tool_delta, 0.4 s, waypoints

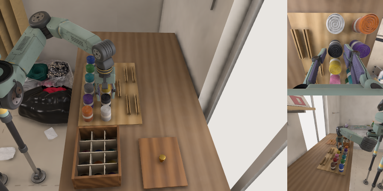R -105 802 763, 0 100 0, -99 0 -11, 51. Base. Camera 887, 6 72 69, 100 -8 0

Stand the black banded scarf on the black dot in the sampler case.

R500500500500500500487
